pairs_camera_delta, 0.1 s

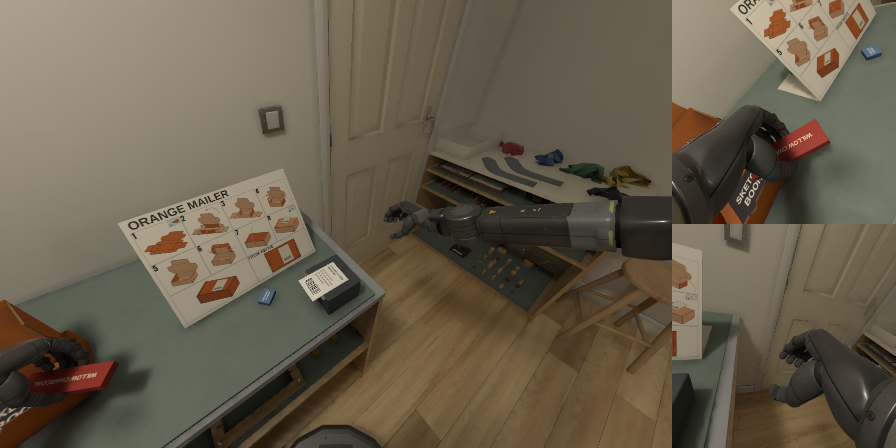R 164 9 671, -46 51 73, -12 -85 52, 44, tips 15 17 124, 21 77 126, 4 76 125, -12 77 121, -28 79 109. L -483 278 404, 14 74 66, 14 64 -75, 37, tips 15 -20 124, 21 -71 126, 4 -72 125, -13 -72 122, -27 -68 109. Base. Head 0 38. Camera 1397, 0 -76 -64

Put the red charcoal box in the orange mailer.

R: position x=+0 y=+0 z=+0 grip=+1 thumb thumb_x=+0 thumb_y=+0 thumb_z=+0 index index_x=+0 index_y=+0 index_z=+0 middle middle_x=+0 middle_y=+0 middle_z=+0 little little_x=+0 little_y=+0 little_z=+0 | L: position x=-32 y=+4 z=-9 rotation rx=+0.0 ry=-7.0 rz=-5.7 grip=-15 thumb thumb_x=+0 thumb_y=-13 thumb_z=-2 index index_x=+0 index_y=+7 index_z=-1 middle middle_x=+0 middle_y=+5 middle_z=-1 ring ring_x=+0 ring_y=+2 ring_z=-1 little little_x=+0 little_y=+0 little_z=+0 | base forward=+0 left=+0 turn_left=+0.0 | head pan=-0.1 tilt=+0.0
